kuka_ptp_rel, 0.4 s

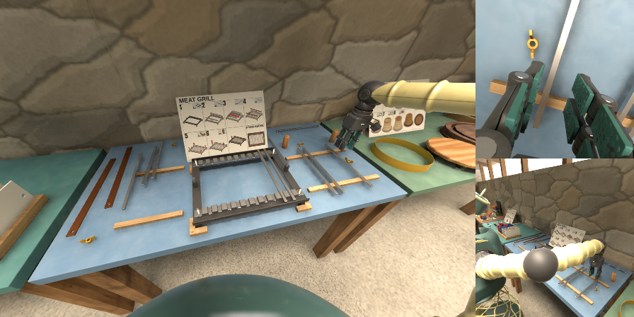R joints 141 58 32 96 -66 -77 10, 727 -508 93, 0 0 -100, -21 98 0, 34. Torso joints 464. Base. Head -1 41. Camera 135 -2 522, 76 -1 -65, -2 -100 0

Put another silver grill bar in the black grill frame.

PTP_REL {A1 -1.30, A2 0.17, A3 -0.84, A4 0.32, A5 -0.59, A6 2.07, A7 -0.01}
GRIP(28.0)
